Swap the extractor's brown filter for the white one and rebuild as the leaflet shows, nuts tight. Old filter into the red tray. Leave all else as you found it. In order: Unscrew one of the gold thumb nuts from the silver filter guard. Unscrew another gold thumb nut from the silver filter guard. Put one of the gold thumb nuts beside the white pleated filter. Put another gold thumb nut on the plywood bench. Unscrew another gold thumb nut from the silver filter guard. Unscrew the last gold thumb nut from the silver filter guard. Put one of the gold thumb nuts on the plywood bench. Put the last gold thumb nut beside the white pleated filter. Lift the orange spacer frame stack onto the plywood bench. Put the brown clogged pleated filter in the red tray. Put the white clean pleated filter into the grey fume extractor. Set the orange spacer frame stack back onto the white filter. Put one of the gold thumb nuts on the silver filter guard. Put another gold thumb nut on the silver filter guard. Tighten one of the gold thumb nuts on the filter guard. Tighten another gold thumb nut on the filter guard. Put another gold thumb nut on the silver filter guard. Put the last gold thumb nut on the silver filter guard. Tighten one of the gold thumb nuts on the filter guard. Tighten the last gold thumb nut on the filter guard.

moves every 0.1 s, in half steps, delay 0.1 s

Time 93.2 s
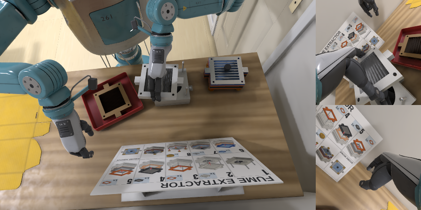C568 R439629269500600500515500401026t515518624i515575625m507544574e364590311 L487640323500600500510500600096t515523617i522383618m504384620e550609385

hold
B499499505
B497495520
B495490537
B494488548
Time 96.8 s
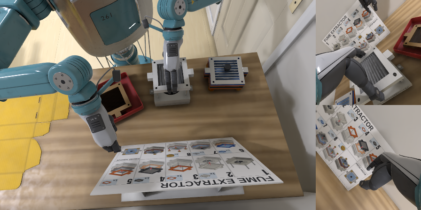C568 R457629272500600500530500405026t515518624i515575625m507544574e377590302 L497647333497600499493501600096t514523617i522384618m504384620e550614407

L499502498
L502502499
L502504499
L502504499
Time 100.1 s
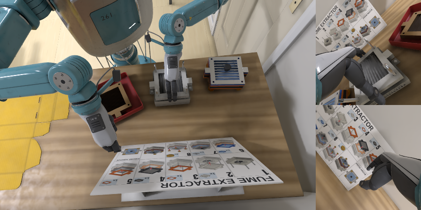C568 R457629272500600500530500405026t515518624i515575625m507544574e377590302 L497663333497600499493501600096t514532611i522376613m504377615e548623410

Lt501499502i499500500m500499499
R506494506 L500490500
R516486518501502497500 L500472500t500499501e507478496
R536482536500504493500 L500448500
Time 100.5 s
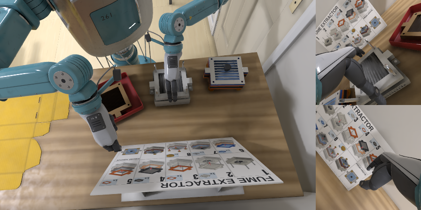C568 R458629273500600500530500405026t515518624i515575625m507544574e377590302 L497661333497600499493501600096t515532611i521375611m504374612e548623410

R555488555501508490500 L501428502
R568496568501510487500 L514422503499502503500
R575502575501510487500 L537430505500502507500
R576508577501510487500 L563448509501502509500
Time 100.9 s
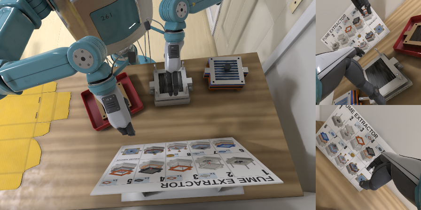C568 R470627285508600500524498403026t515518624i515575625m507544574e386589302 L498647333495600498494501600096t515532611i521375611m504374612e550615409

R577512579501510487500 L584466512500502512500
R575514578500510486500 L595482514500502514500
R575514578500508486500 L601494516498502516500
R575518578500508486500 L601500516498502516500
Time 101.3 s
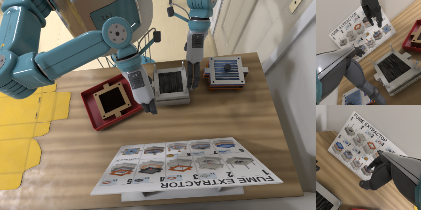C568 R486629301517599500517497401026t515518624i515575625m507544574e402590303 L515641336486599499495501600096t515532611i521375611m504374612e556612420

R575522575503510486500 L602506514500502514500
R575524575503510486500 L602508514500504514500e511496550
R574524574501510487500 L602512514498504516500
R573528576500510486500 L601512516497502514500
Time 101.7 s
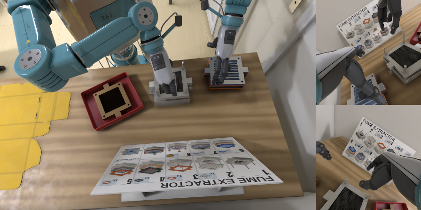C568 R502633317526596499510497401026t515518624i515575625m507544574e419593308 L536642339475597499498501600096t515532611i521375611m504374612e559612433

R573532576500508486500e578510550 L601518516499502513500
R571536573501508487500e574502555 L601520516500502514500
R570538571501508487500 L598526515500502514500
R566544569501508487500 L591530512499502513500
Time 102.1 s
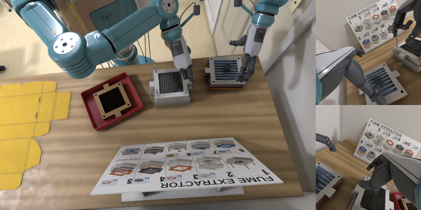C568 R517640332535594498503497400026t515518624i515575625m507544574e436595319 L557645343465594498499502600096t515532611i521375611m504374612e560613437

R561552565501508487500e558544563 L584532512499502510500
R550552551501506490500e542546554 L569534510500502507500
R533548533500504493500 L549534509499502506500
R519538519 L529528505
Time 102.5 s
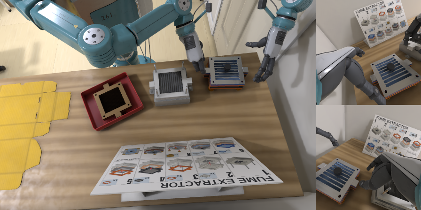C568 R529650345542591497497497400026t515518624i515575625m507544574e448603332 L572652345458591498501503600096t515532611i521375611m504374612e558615432

R508528509501502497500 L516522502501500502500
R503516505 L507514500
R501508502 L502508499
hold
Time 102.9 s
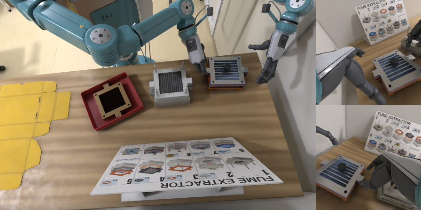C568 R531655347543590496496498400026t515518624i515575625m507544574e450606335 L575656346456590498501503600096t515532611i521375611m504374612e557616428

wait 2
Lt500499501i500501501m500501501
Lt500495504i498505505m499520505
Lt500489508i496512509m500556497
Lt500485510i495517510m501570476
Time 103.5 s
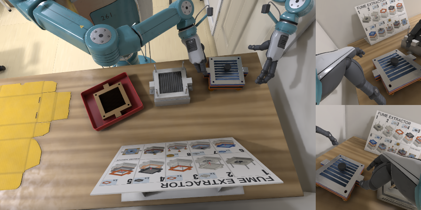C568 R531656347543590496496498400026t515518624i515575625m507544574e450606336 L575656346456590498501503600096t515531612i520376613m504380615e557617428

Lt500485508i497515507m502555462
hold
Lm501508486
Lm501502493
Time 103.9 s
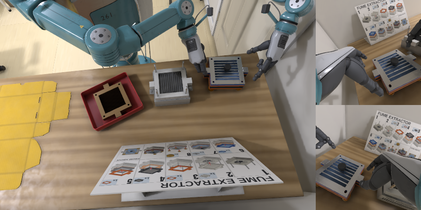C568 R531656347543590496496498400026t515518624i515575625m507544574e450606336 L575656346456590498501503600075t515514622i516394623m505454583e557616428

Lm501501495
Lm500501496
hold
hold
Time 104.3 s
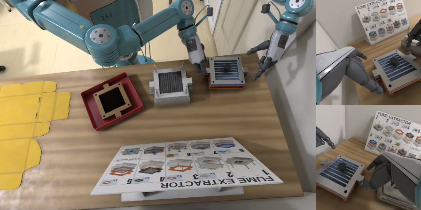C568 R531656347543590496496498400026t515518624i515575625m507544574e450606336 L575656346456590498501503600072t515512623i516394623m506456575e557616428

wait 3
R500502500 L500502500t500498501i499502501
R502516499 L497514499t500489501i499514502
R504532499 L496532501t500484501i499519502
R507550500e500544512 L493550500t500488501i500515501
R510560501e499554517 L492558498t500493500i500512500
